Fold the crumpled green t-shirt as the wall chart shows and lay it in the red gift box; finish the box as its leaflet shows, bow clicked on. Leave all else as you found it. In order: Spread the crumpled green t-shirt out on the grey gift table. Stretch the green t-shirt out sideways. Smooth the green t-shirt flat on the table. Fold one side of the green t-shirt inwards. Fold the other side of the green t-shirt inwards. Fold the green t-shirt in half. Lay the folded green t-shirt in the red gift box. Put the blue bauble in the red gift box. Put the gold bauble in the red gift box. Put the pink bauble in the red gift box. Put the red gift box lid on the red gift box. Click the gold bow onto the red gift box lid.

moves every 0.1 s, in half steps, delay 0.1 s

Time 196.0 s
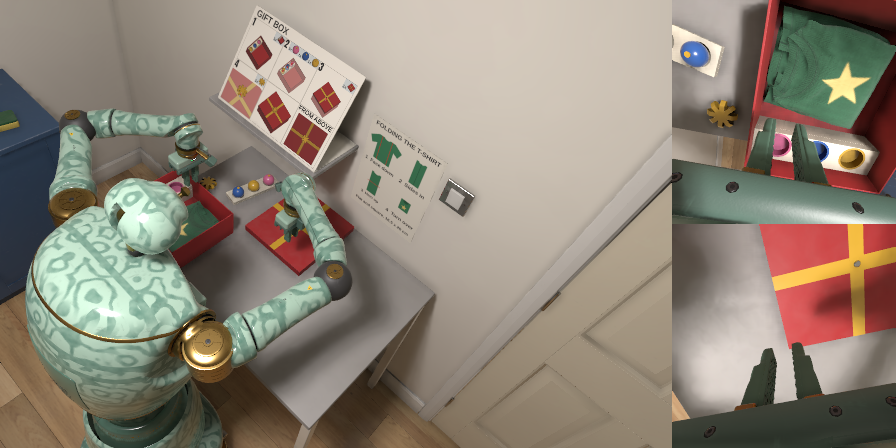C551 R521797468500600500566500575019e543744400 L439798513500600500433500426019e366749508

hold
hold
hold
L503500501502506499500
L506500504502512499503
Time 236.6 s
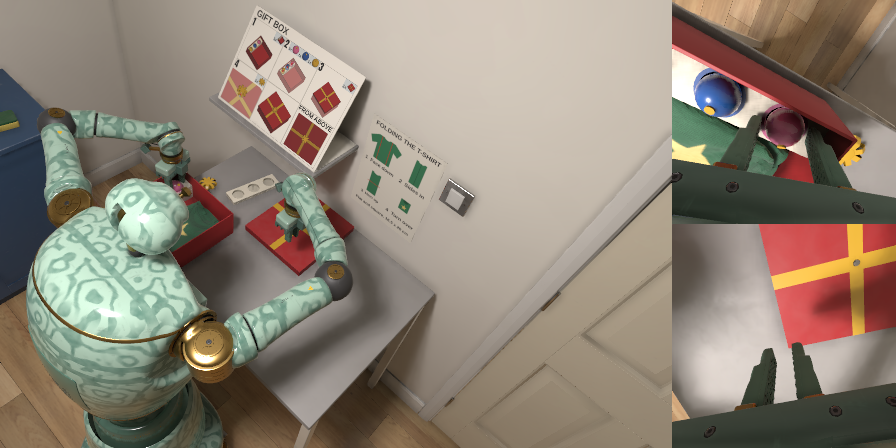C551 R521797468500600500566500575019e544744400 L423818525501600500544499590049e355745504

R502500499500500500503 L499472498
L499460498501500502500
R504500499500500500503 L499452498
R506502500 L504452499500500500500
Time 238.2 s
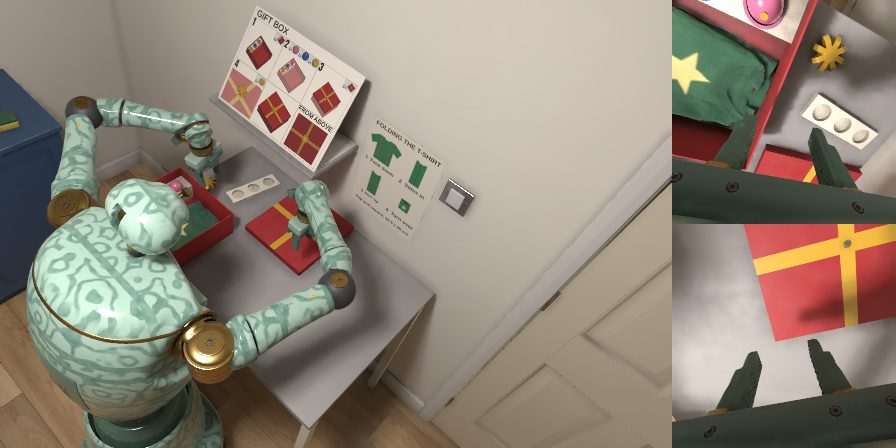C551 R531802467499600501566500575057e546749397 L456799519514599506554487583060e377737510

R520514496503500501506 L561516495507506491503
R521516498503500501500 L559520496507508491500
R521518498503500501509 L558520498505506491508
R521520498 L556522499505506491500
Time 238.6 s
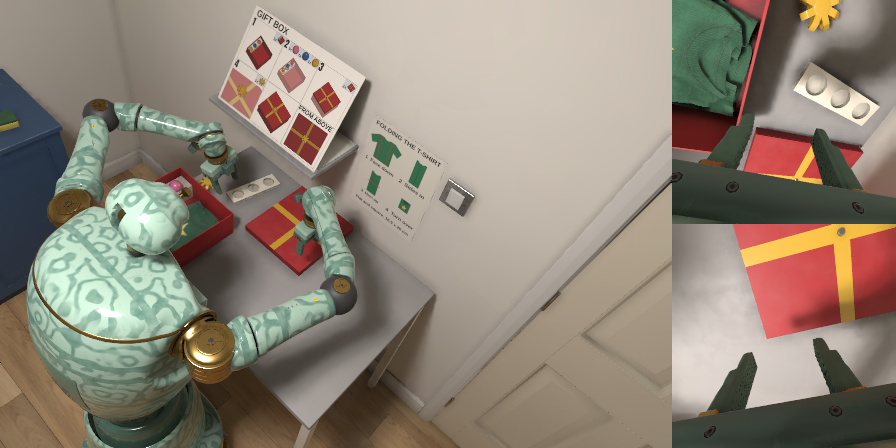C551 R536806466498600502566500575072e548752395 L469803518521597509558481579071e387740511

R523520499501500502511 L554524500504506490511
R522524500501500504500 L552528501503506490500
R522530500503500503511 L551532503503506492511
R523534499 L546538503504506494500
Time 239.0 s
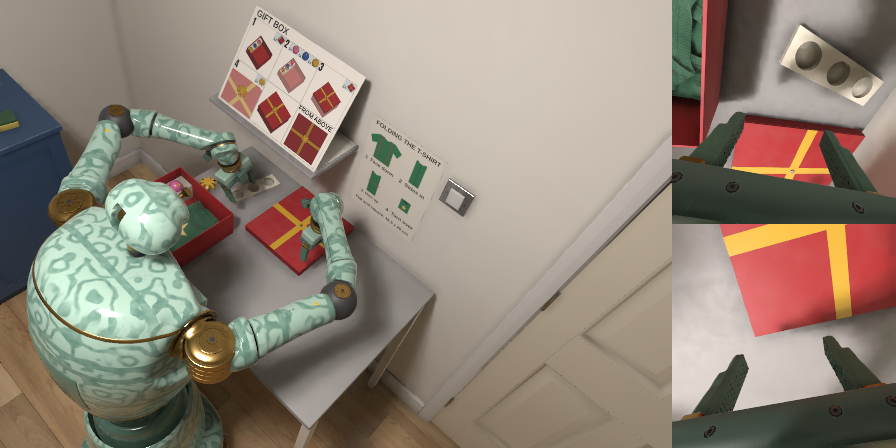C551 R541811466496600503566500575093e548757393 L482809518527596510560475576093e396745512

R522536502503500501511 L540540503502506495511
R519538503503500503500 L531542503496506495500
R515538505503500503506 L522540500491506499506
R510534504 L512534497492504501500
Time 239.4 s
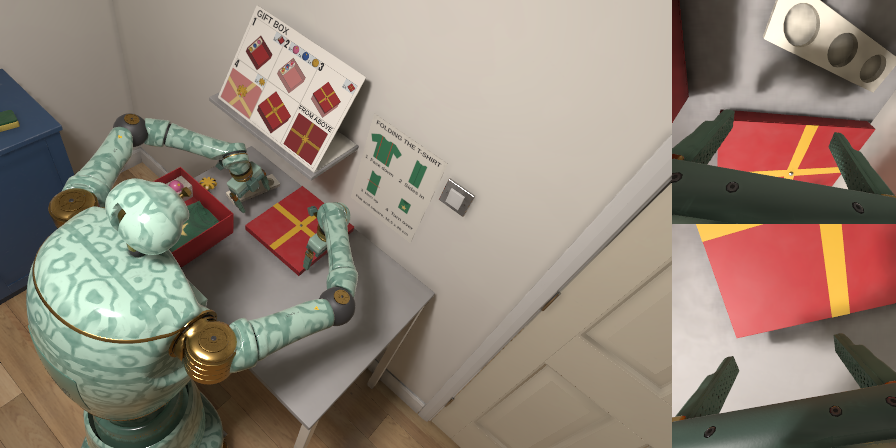C551 R545820467494600505566500575110e547762393 L490819519530595507563474574110e403751511

R508524503 L506526498494502500500
R503512501 L502514499
hold
hold
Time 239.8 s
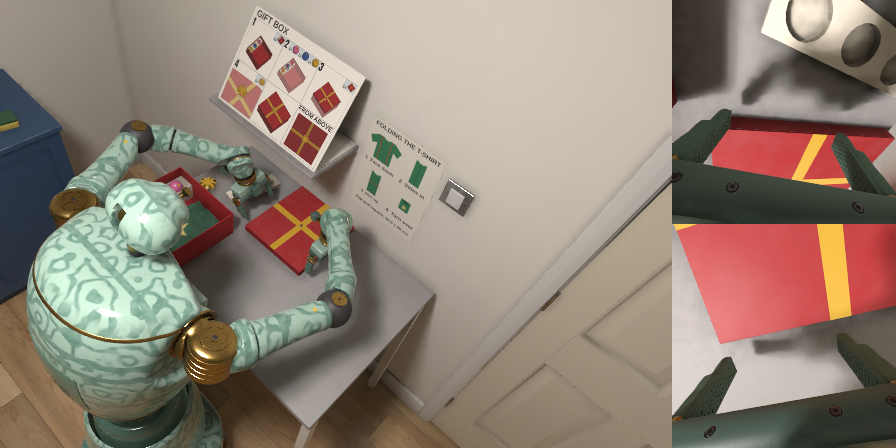C551 R547824468493600505566500575110e547764394 L491824518530595503564478574110e404753511

hold
R498500501 L499500498499500503500
R498504501 L501504497495500504500
R498508501 L501510497493502505500
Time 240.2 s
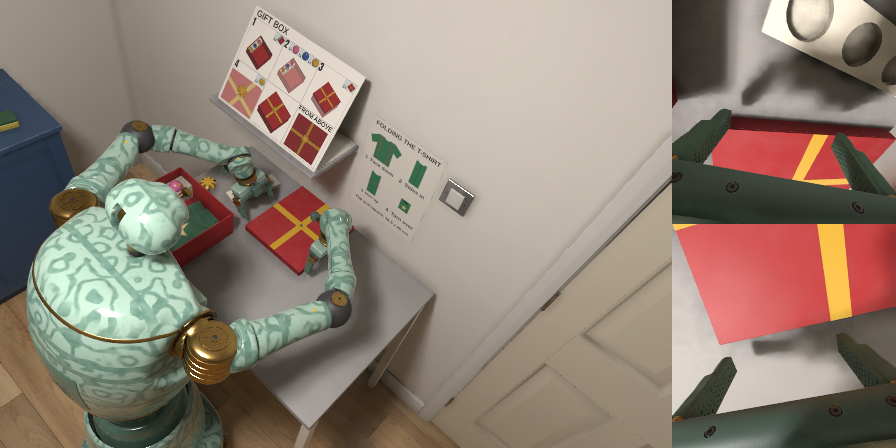C551 R547825468494600506566500575110e546765394 L492824518528596501564480574110e405754510

R498510501 L500514496492502507500
R496510501 L501514493490500508500
R496510501 L501514493490500508500
R496512501 L501516493490500508500
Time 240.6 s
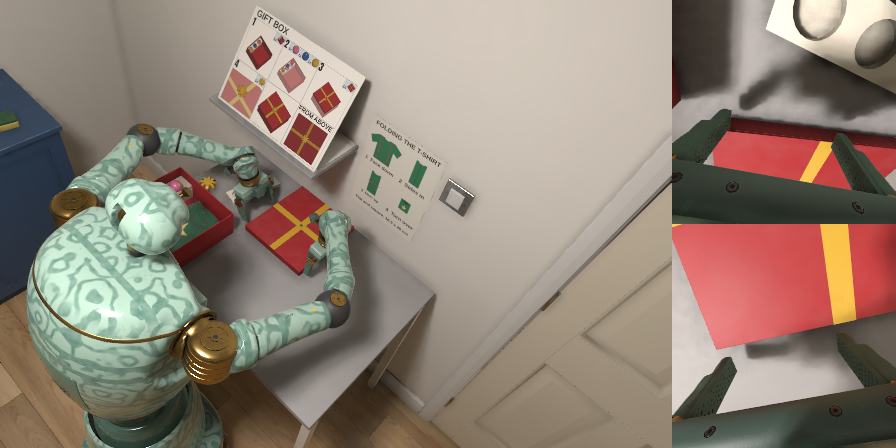C551 R546828468494600505566500575110e546766394 L492828517523597495566489575110e410755509

R496514501 L500516494490500508500
R496514501 L499514492492500507500
R496512501 L497512493493500505500
R498508501 L497508493495502504500
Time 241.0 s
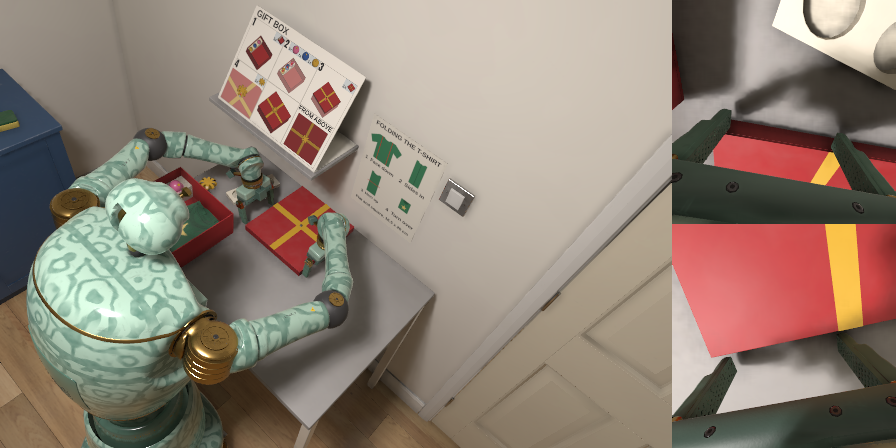C551 R546831469494600505566500575110e545768395 L492831516517598488566498575110e414757508

R498504501 L498506494497500503500
hold
L499500498
hold
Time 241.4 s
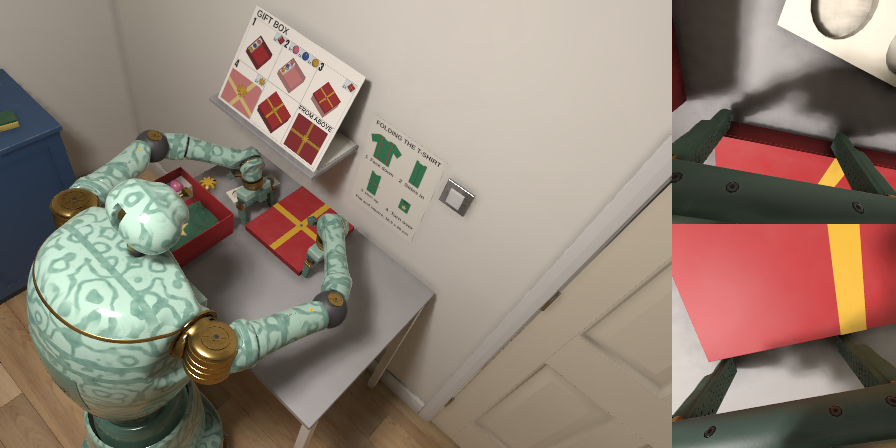C551 R545832469494600505566500575110e545768395 L492832515516598487566500575110e415758508

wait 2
R497500499 L502498499
R494500502 L503498497
R494498502 L504498494
R494498502 L504498494
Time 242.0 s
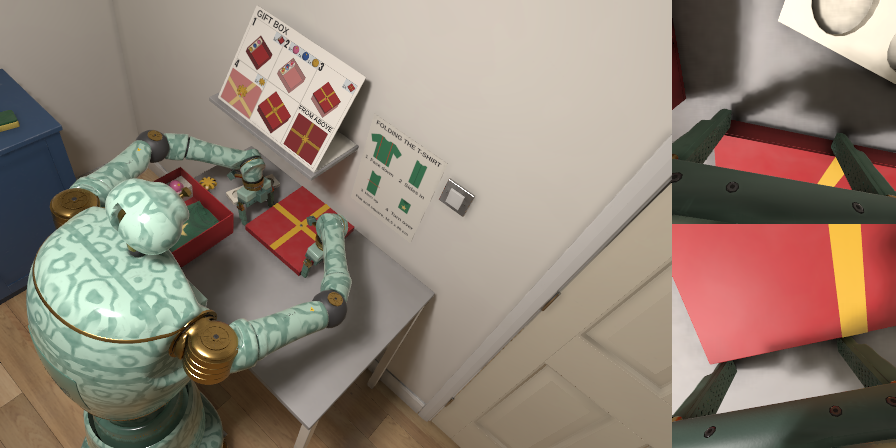C551 R545832469494600505566500575110e544768396 L492832514516598487566500575110e415758507

R493498505 L504498494
hold
hold
hold
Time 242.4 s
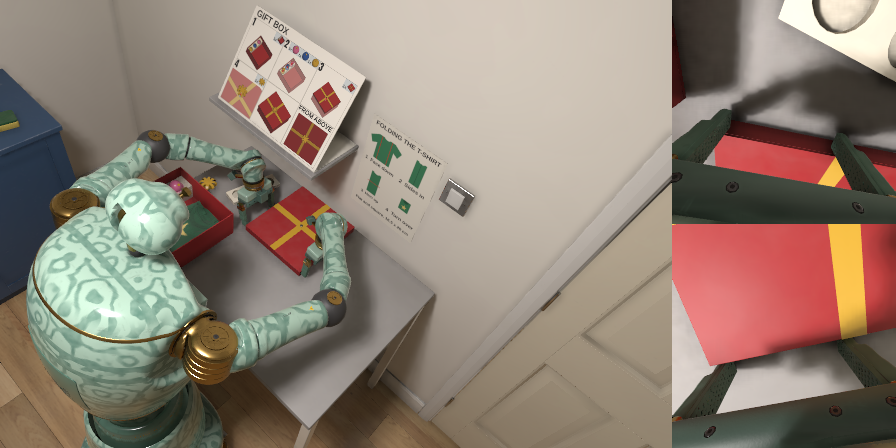C551 R545832470495600505566500575110e544768396 L492832514515598487566499575110e415758507

hold
hold
R493498503 L504498494
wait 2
R493496503
R493494503 L505494491
R492490501 L504490490
R491488499 L506490489
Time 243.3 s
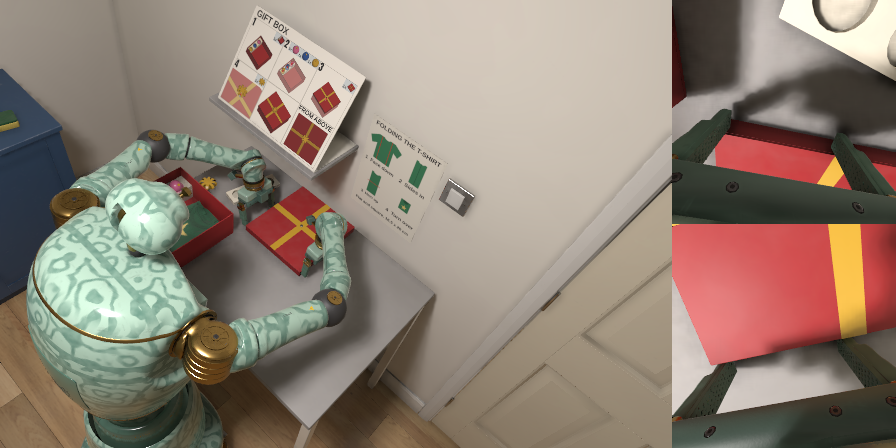C551 R545831469495600505566500575110e544768396 L492831514515598488566499575110e415757507

R493490499 L507490486
R497492497 L509492484497502499500
R498494494 L510494481
R501496491503500503500 L513496480
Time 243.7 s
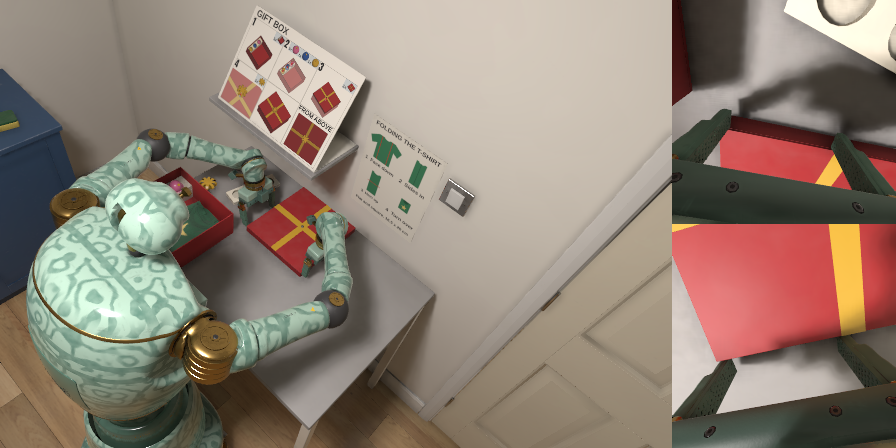C551 R546829468495600505566500575110e546767394 L493830513515598487566500575110e416756507

R503496490 L515496479
R504496490 L517496478
R504496490 L517496478
R506498489 L517496478
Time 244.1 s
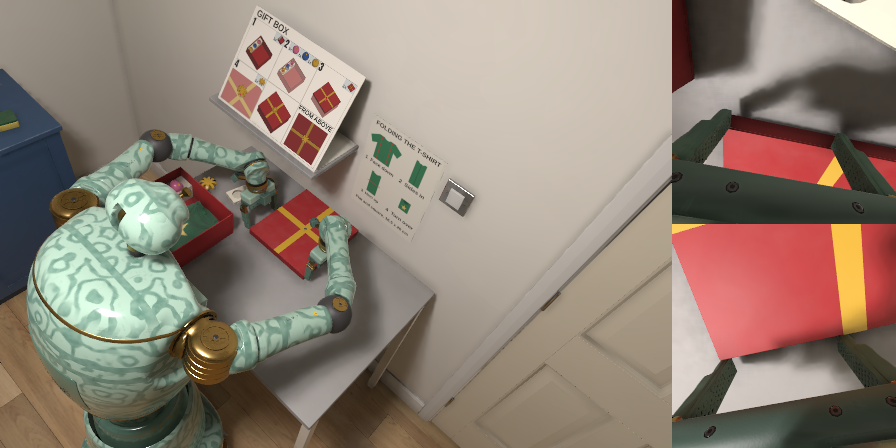C551 R548829465494600505566500575110e548767391 L496830510515598487566500575110e418756506

R504498490 L515496479
R501498493 L513496484
R499498496 L510496487
L506498489
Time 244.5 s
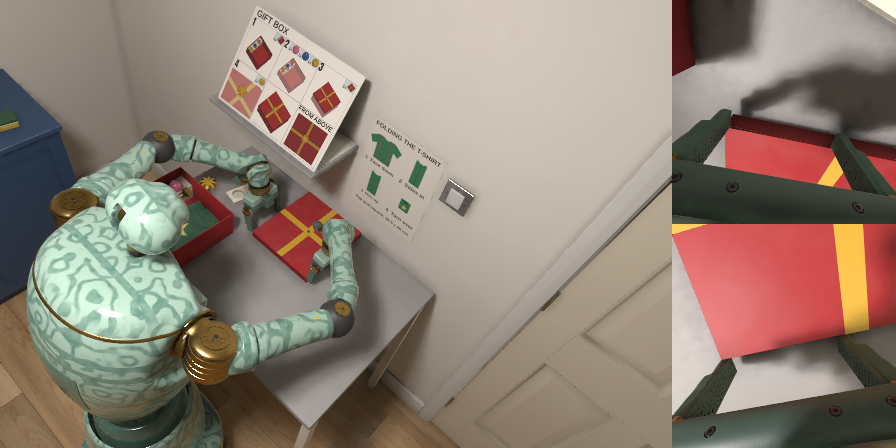C551 R550829462494600506566500575110e549767388 L498829507515598487566500575110e420756506

R493498505
hold
L506498493
hold
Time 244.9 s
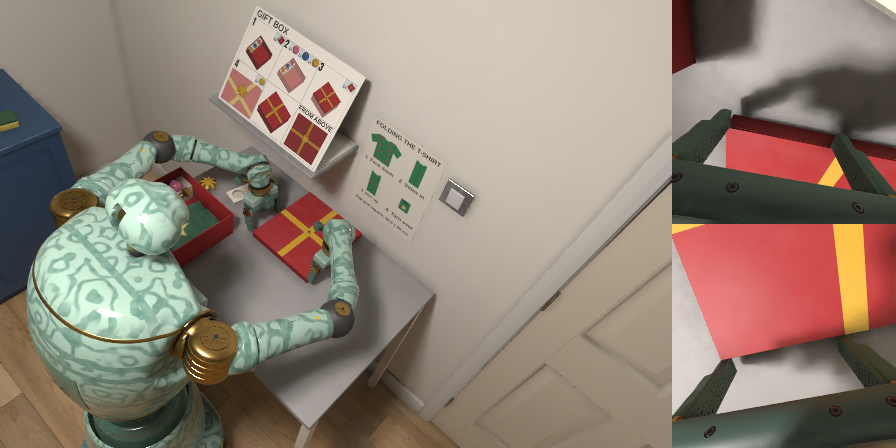C551 R550829462494600505567500575110e549767389 L498829507515598487566500575110e420756506

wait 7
R491498504
R491500504 L503500492
L503502492
R491502506 L505502491
R493502505 L505502491
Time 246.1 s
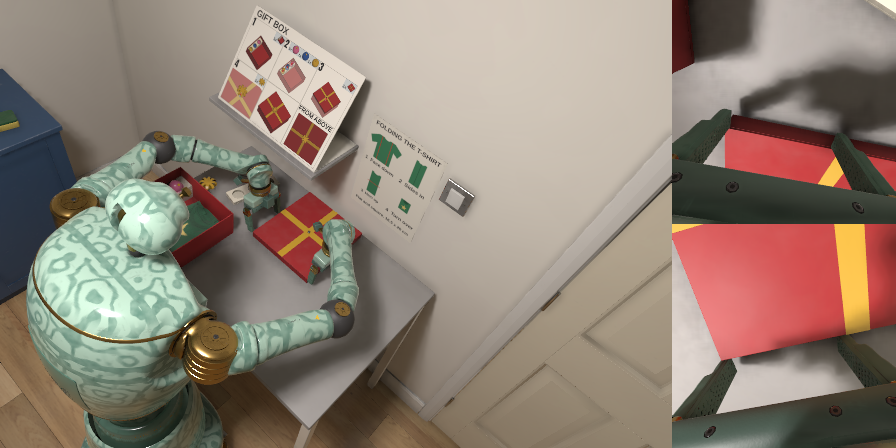C551 R550830462495600505567500575110e549768389 L498830507515598487566500575110e420756506

R493502503 L503504492
R491502504
hold
L503504492
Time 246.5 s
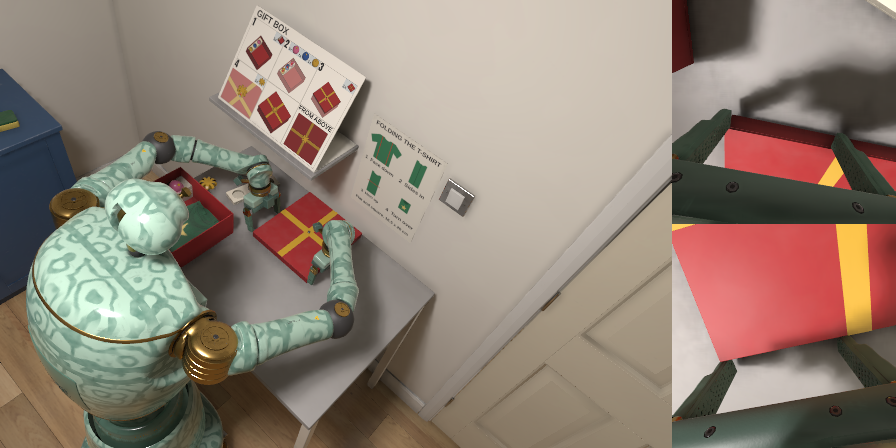C551 R550830462494600505567500575110e549768389 L498830507515598487566500575110e420757506

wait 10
R493498505
hold
hold
R491500504
R491502504
R491502506
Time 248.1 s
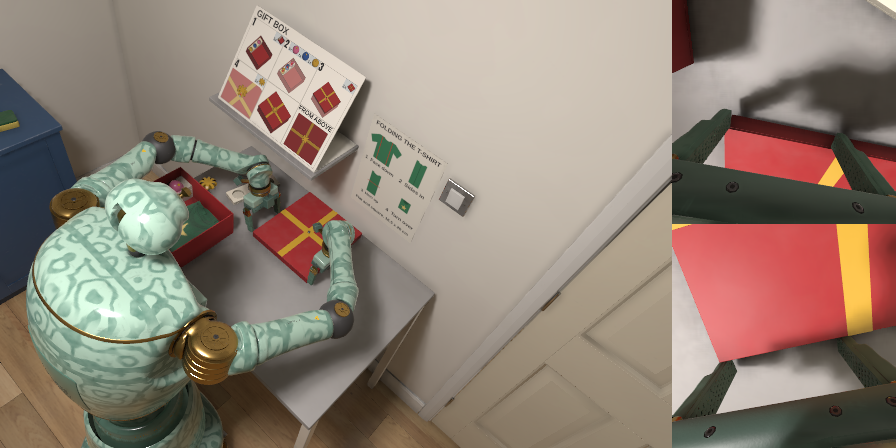C551 R550831462495600505567500575110e549768389 L498830507515598487566500575110e420757506

hold
R491500506
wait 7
L503504490
hold
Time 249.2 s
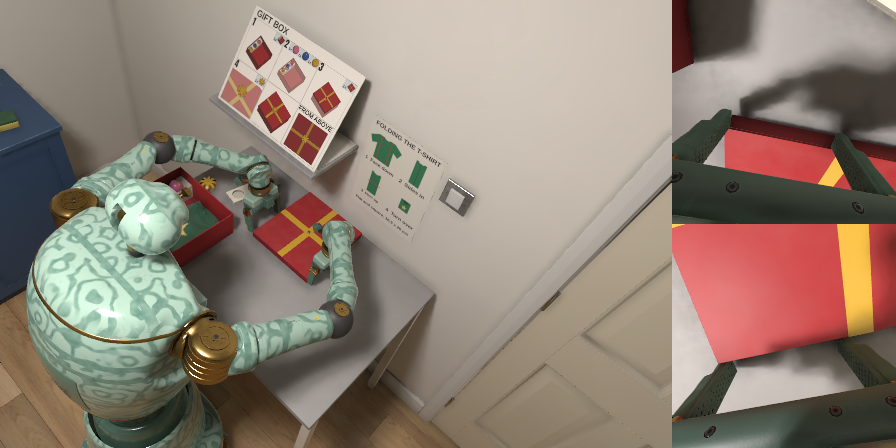C551 R550831462495600505567500575110e548768389 L498830507515598487566500575110e420757506

R493498503 L503504490
L502504488
hold
L503504492
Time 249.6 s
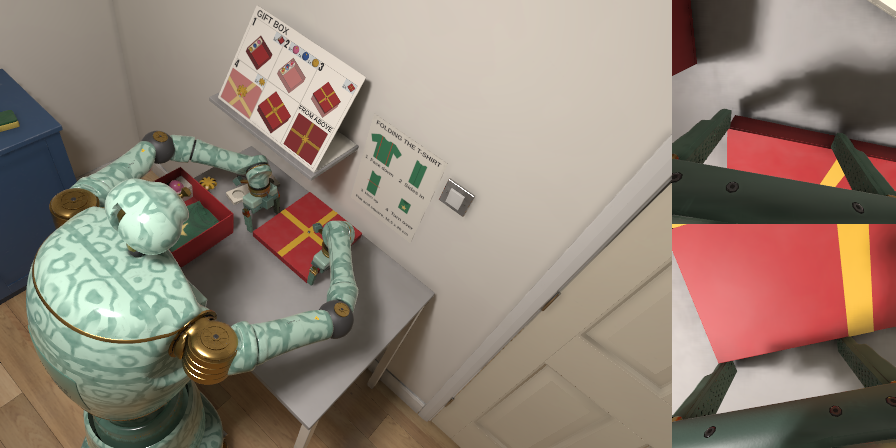C551 R550831462494600505567500575110e548768389 L497830507515598487566500575110e419757506

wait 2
R496496501503498503496 L500504496499500496496
R500492500508498503488 L497502499500498494488
R506488498510494503500 L494498502501494491500
R510486498511488500494 L493494505503490490494
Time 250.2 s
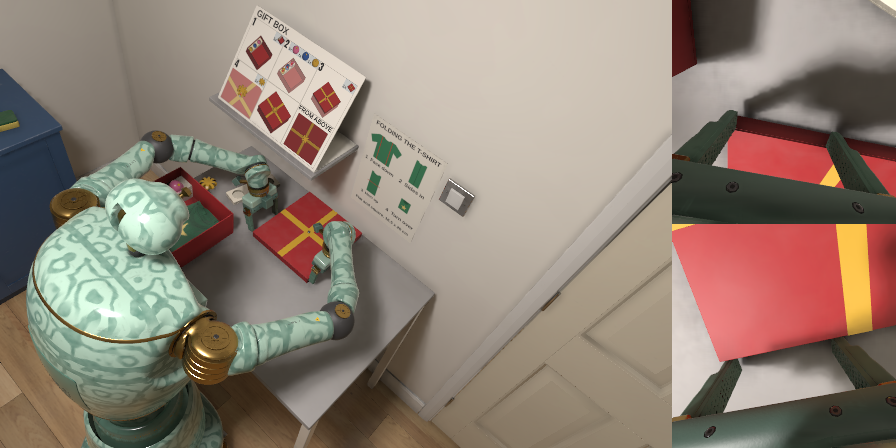C551 R550830462493599509566498575098e550768386 L497830507518598487565498576098e416757507

R510484503514482497500 L499490507500484489500
R509486507514476492494 L505490507498478490494
R510486509514472492500 L509492507498474490500
R509486511514472492493 L512490508498474490493
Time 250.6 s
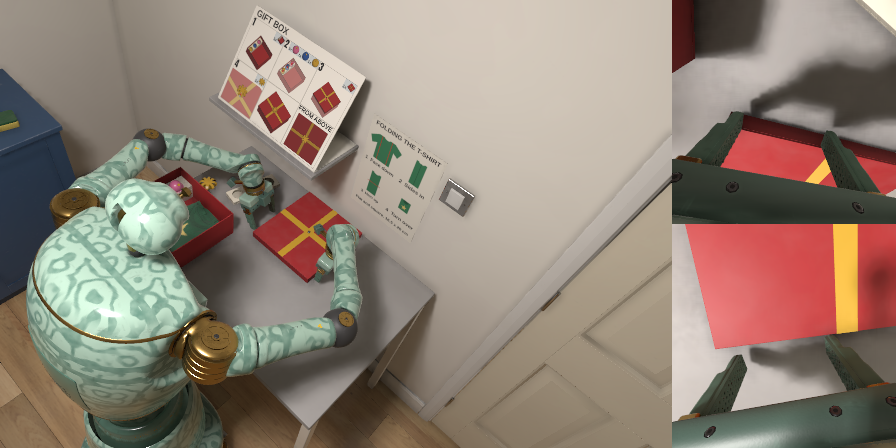C551 R553827463495598517553488584086e551769382 L498828508527596490554493584086e412758508

R510488513513472490500 L511490511498474490500
R510490515515472490494 L512492513496474491494
R510492513516474491500 L512494513496474491500
R510492513514474492500 L512494513498474490500
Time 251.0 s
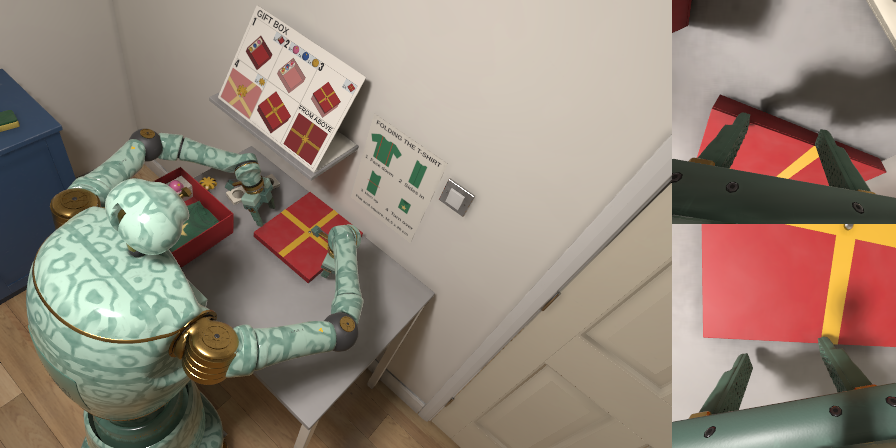C551 R555824467497596527532475591073e552770380 L500827511535593494535492593073e409759509

R507496512511472491500 L511496511496474491500
R504498511510472487500 L512498508493474492500
R504500511508472488500 L514500507490474496500
R503498514508472488497 L514498507490474496497
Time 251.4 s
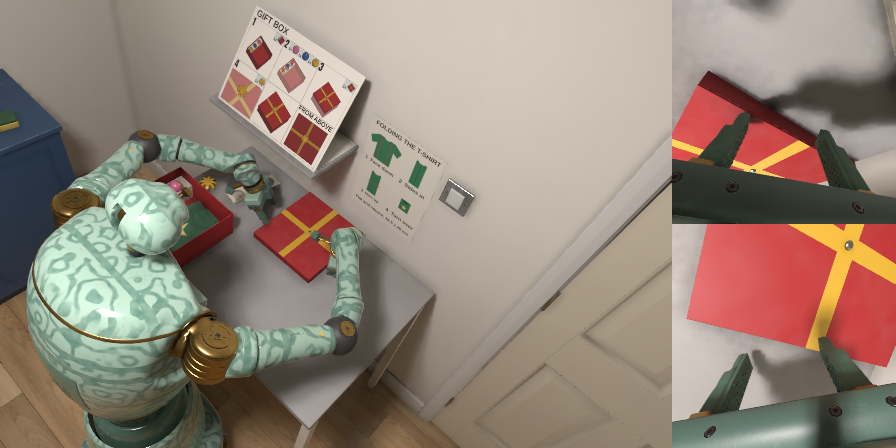C551 R557824469497594534509466594073e551772380 L503826513542591498515495599073e409761509

R503498514508470488497 L515498505490474496500
R502498514508472488500 L515498505490474496500
R500498515508472488500 L517498504490474496500
R500498515508472488500 L519498503490474496500
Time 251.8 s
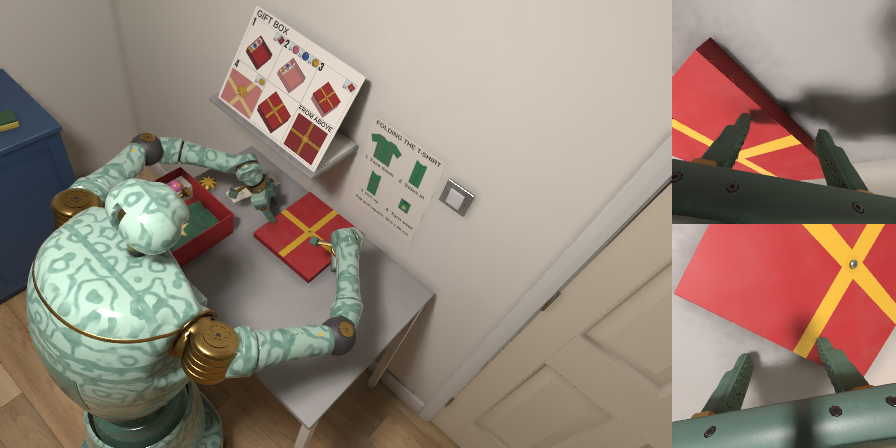C551 R557824473498592539485461591070e550774381 L507826515545589499494504600070e411763508

R498498516508472488500 L518498501491474495500
R497498514510472487500 L516498502491474495500
R497498514510472487500 L516498502490474496500
R497500514508472488500 L515498500490474496500
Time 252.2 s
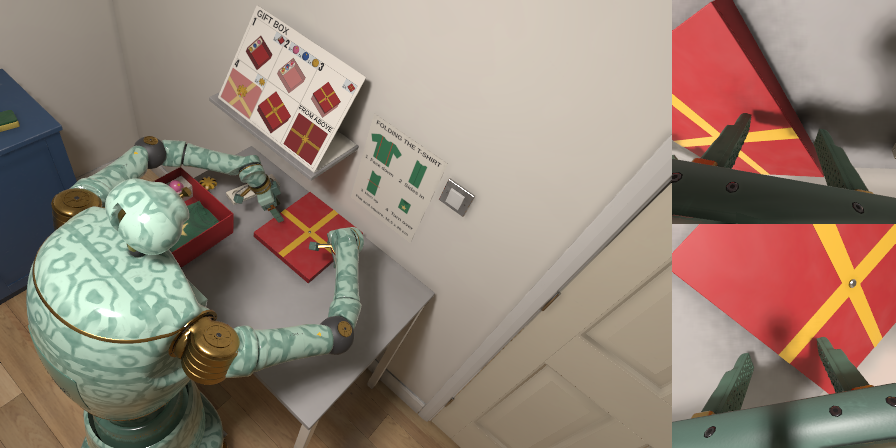C551 R557823476497590544462458582070e550775381 L511826515548588502475512596070e413765507

R496500512506472487500 L513500499488474496500
R496500510503472486500 L513502499485472500500
R496502510503474486500 L512502497483472500500
R494506513504474488500 L513502495483474500500
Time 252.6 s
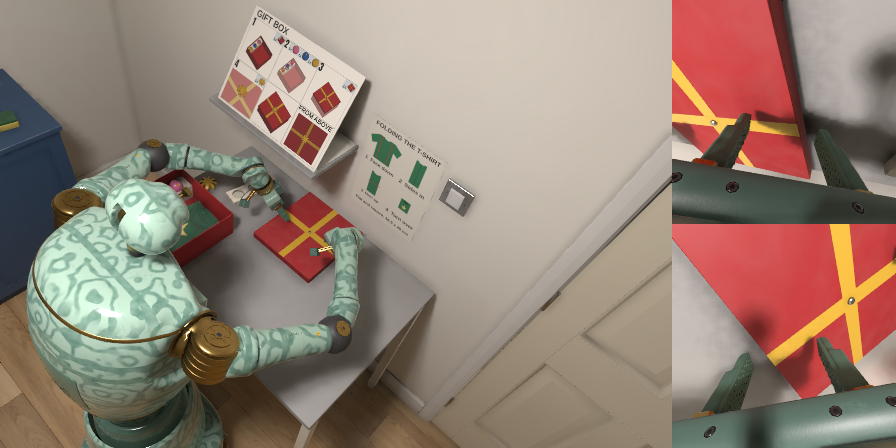C551 R556824479496588546441460570070e548776383 L514826515549587503455522587070e416766506

R494506511504474488500 L511504496486476502500
R495506509502478488500 L511504496486478502500
R496506506503482490500 L507502497489482500500
R495504504501488493500 L506500498494488500500
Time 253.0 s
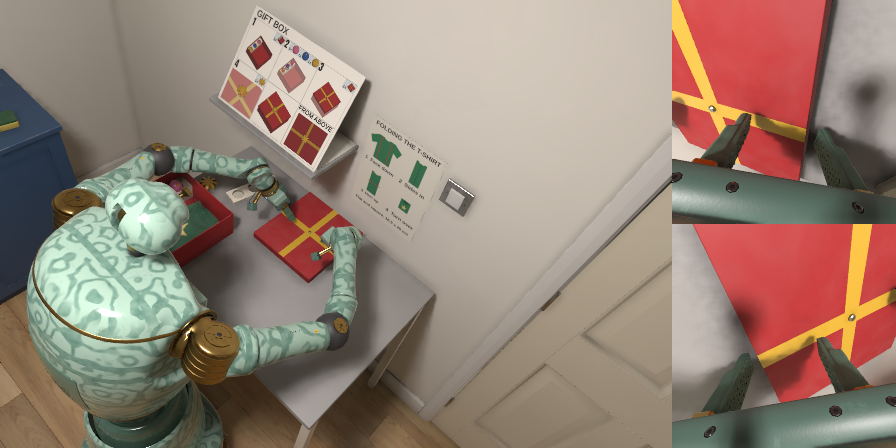C551 R556826482495588547426465557070e547777385 L517827515547588501440531574070e419768504

L503500497496494500500
R498498501500498500500
L498498501
R499498498
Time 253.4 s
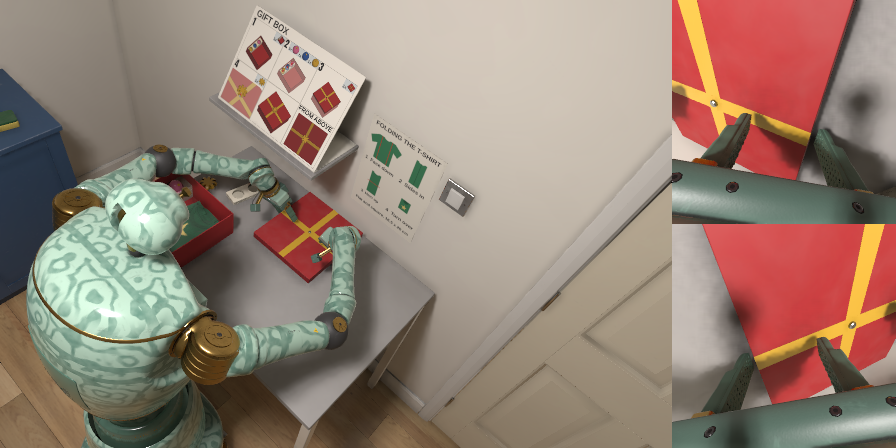C551 R555826482495588547422467553070e547777386 L517828514547588500437533570070e419768504

hold
R499502498499500498500 L501500497
R498506501 L502502499503498501500
R498506501499500498500 L502502499
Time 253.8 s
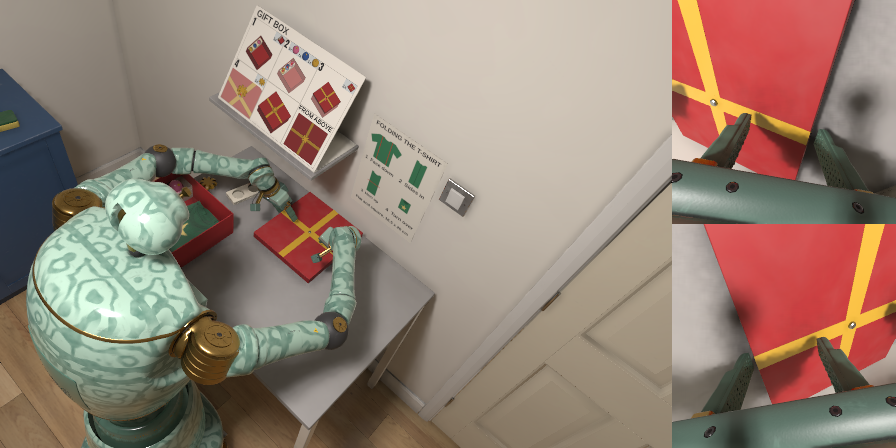C551 R555826482495588547422467554070e547778386 L517828514547588501437533571070e420768504

R500504500 L502502499
R498502501
hold
R499498498
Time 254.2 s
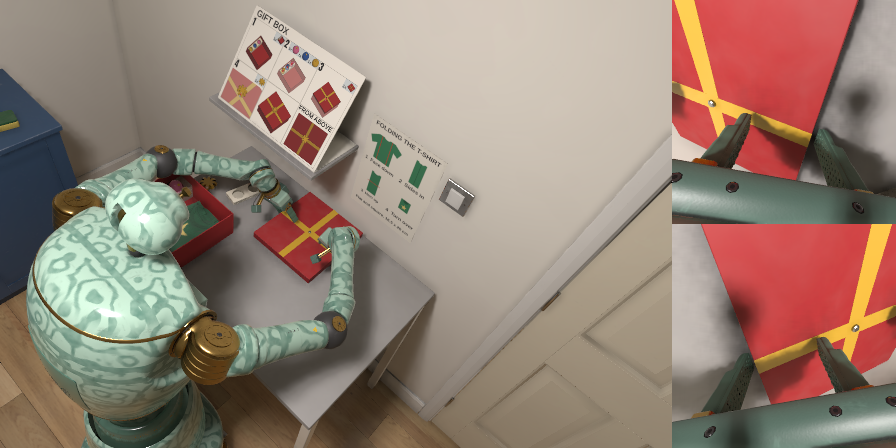C551 R555827483496588547422468554070e546778386 L518828514547588502437532570070e420768503

hold
hold
R496500501 L503498497
R493500505 L504498494
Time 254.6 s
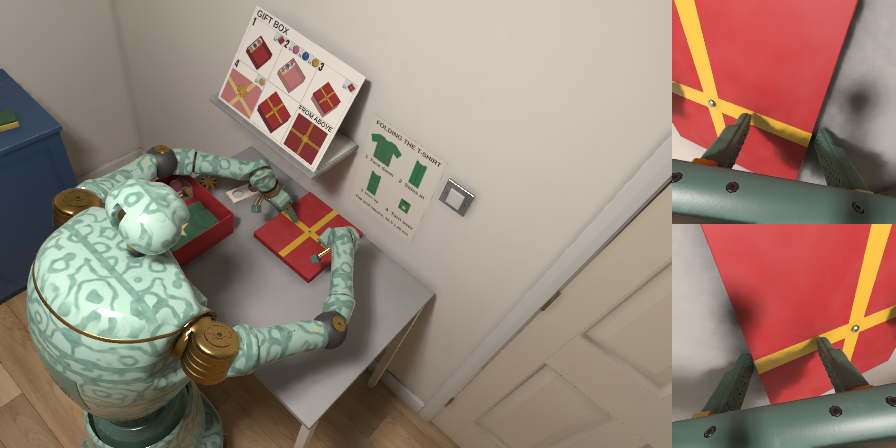C551 R555827482496588547422468554070e546778386 L518828514547588502437532570070e421768503

R493498505 L506498493
R491498506 L506498493
L508498493500500500500
hold
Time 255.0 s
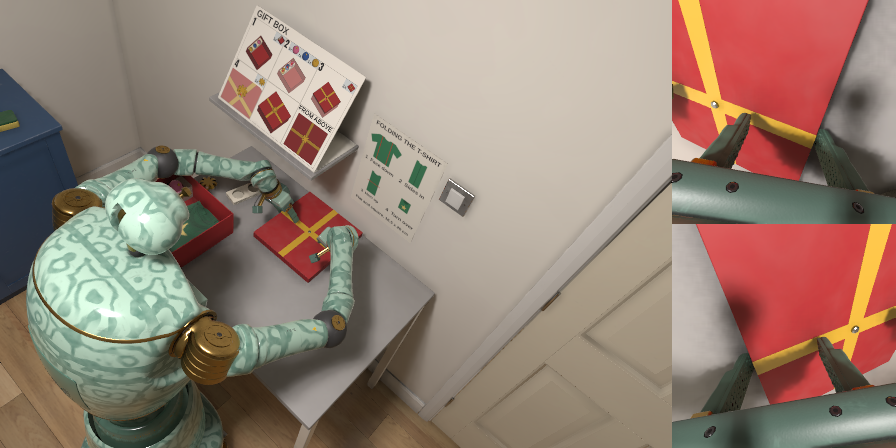C551 R554828483497589546422469554071e546778387 L519828514546589503436531570071e422768503

hold
R490498506
hold
L505498491
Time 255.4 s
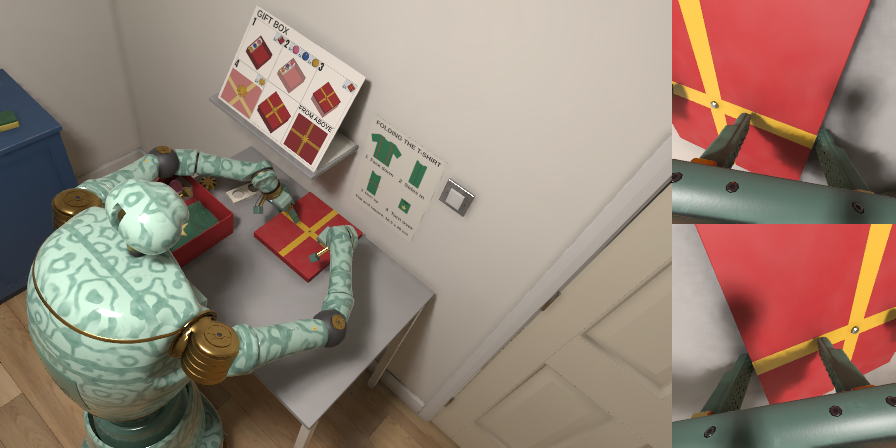C551 R554828483497589546422469554071e546778387 L519828514546589503436531570071e422768503

hold
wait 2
R489496504 L504496490
R488494503 L504494488
R487492501 L504492488
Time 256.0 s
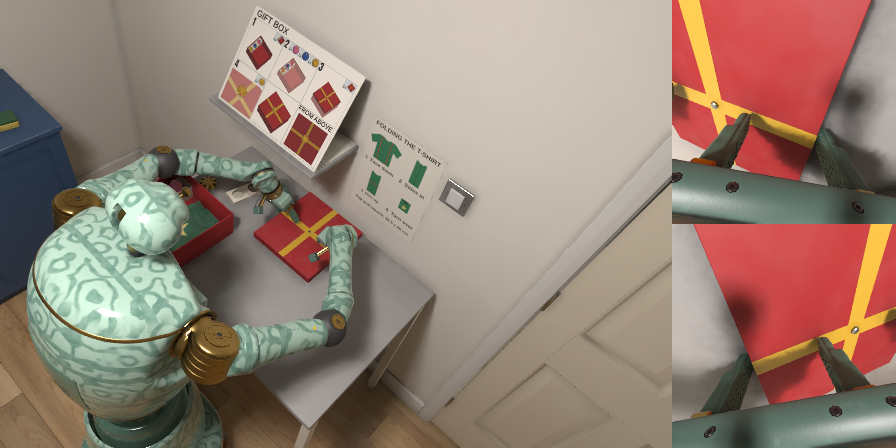C551 R554827483497589546422470555071e546778387 L519828513546589503436531570071e422767503

R487490501 L504490488
R487490501 L504492488
R487490501 L503492486
R489492500 L503492486
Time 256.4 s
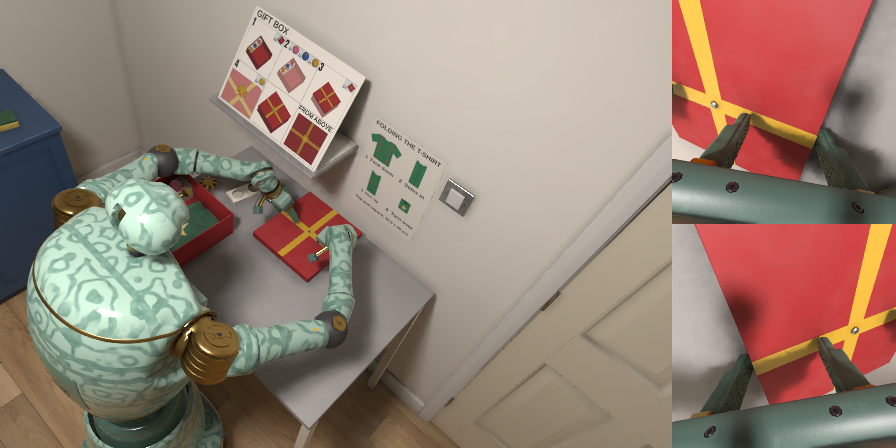C551 R554826482497589546422470555071e547777386 L518827513546589503436531570071e421767503

R489492500 L503492486
R488492503 L504492488
hold
hold
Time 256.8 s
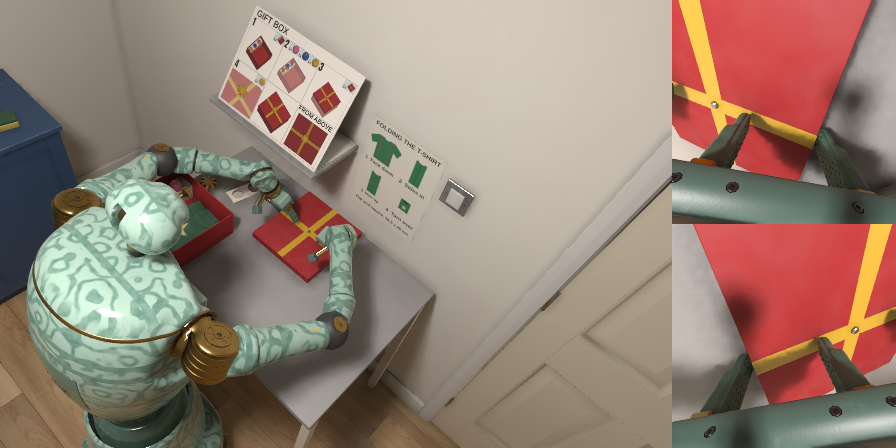C551 R553825482497589546422470555071e547777385 L518826512546589503435531570071e421766504

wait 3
R488496503 L504498488
R486496497 L500496483
R483494490 L497494477
R479492485 L493494471
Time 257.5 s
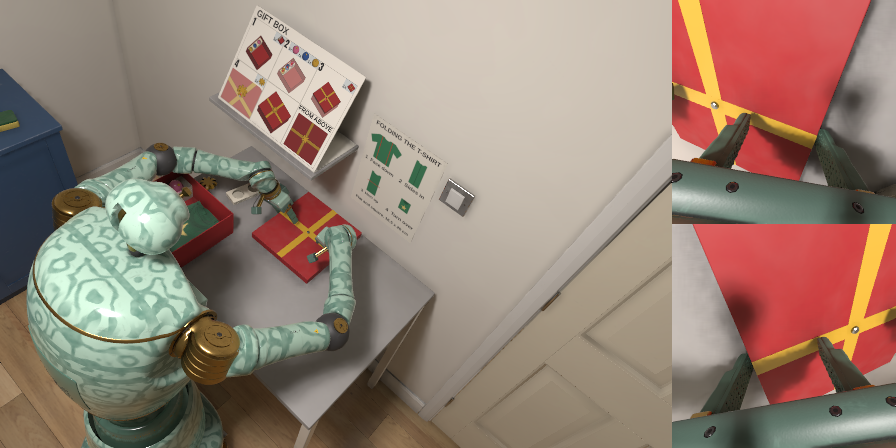C551 R552825480497589546422470555071e548777383 L517825510546589503436531570071e420766504

R477492479503496503500 L490492463499500498500
R475492476 L486492460
R475490476503496503500 L485490458497500499500
R478488477501494504500 L486490460497498497500
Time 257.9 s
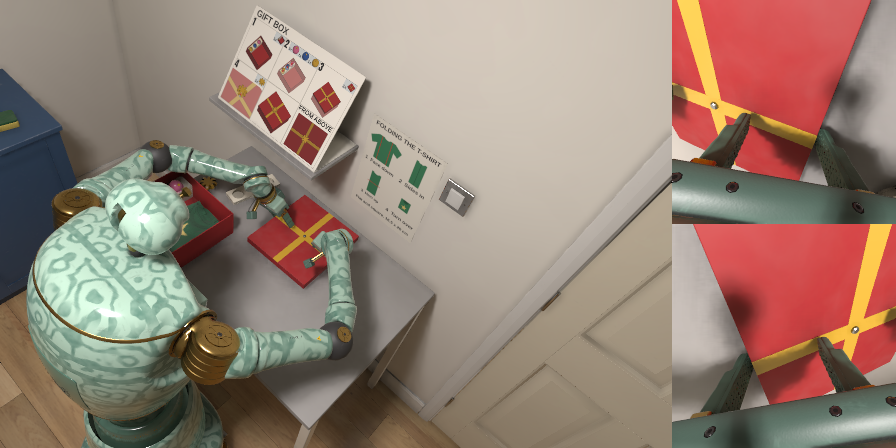C551 R549824474497589546421470553071e550777377 L513824504546589504434530569071e416765506

R478488478501494504500 L489490461
R479488480 L489490461497498499500
R479488480503494503500 L490488463497496499500
R482486481503492503500 L490486463
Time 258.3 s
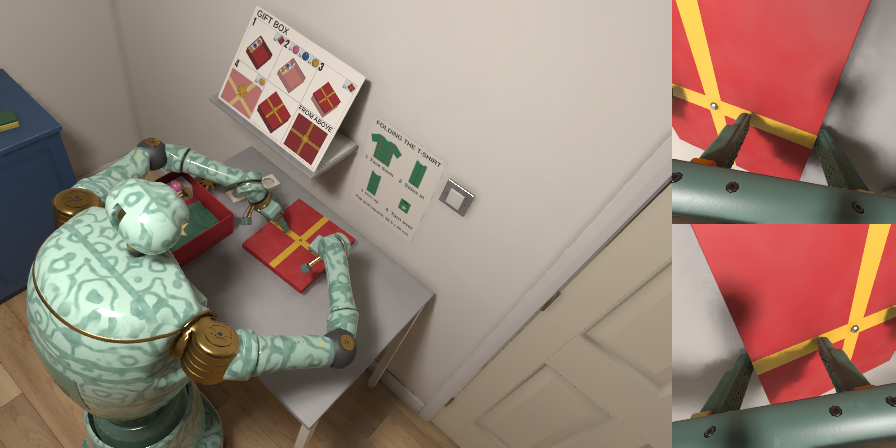C551 R546822468495589546419470551071e552777372 L510822497546589506432531567071e413765507

R483486485501492504500 L490486463499496498500
R484486487501490504500 L490486463499494498500
R487484488503488503500 L490486463497494499500
R487482488503488503500 L490484465497492497500
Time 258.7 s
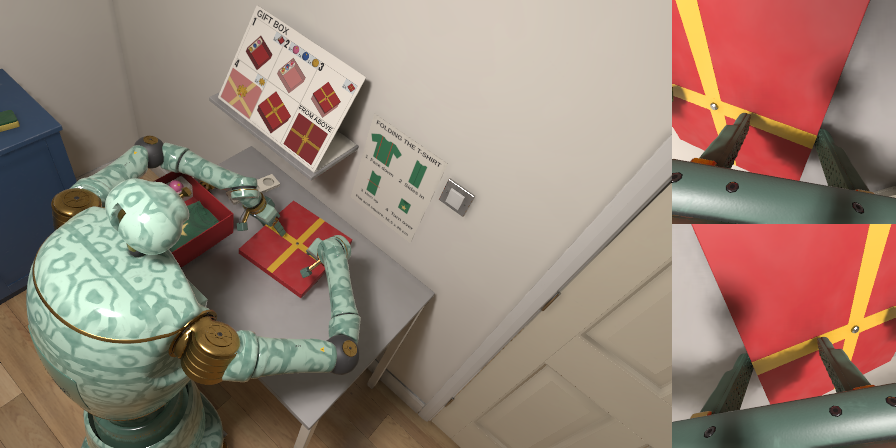C551 R545819465492589545416470545071e553775369 L507820491545589509428530563071e412763507

R487482490501488504500 L490484465499492496500
R486482493501488504500 L490484465499490498500
R488482492503488503500 L490482465497490499500
R488482492503486503500 L492482464497490499500
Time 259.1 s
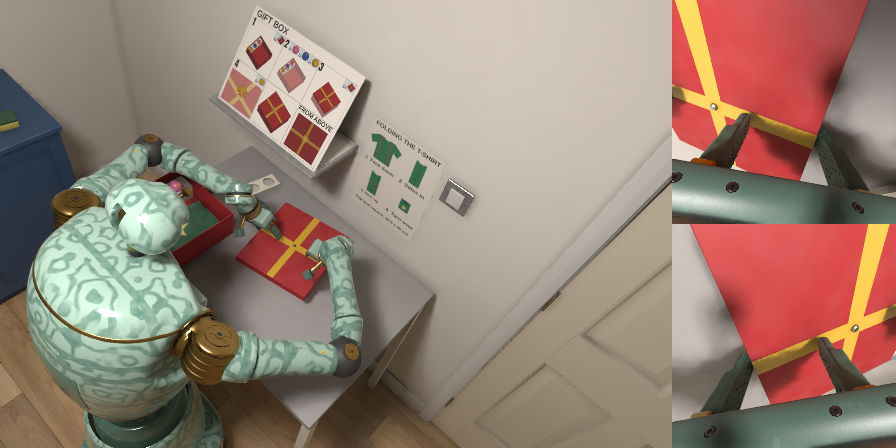C551 R544816462489589545413469539071e554774366 L504816484544589512423531556071e413762508

R486482493503486501500 L492484464499490498500
R487482494503486503500 L493484466499490498500
R487482494501486504500 L492482469499490496500
R484484493501486504500 L492482469499492496500
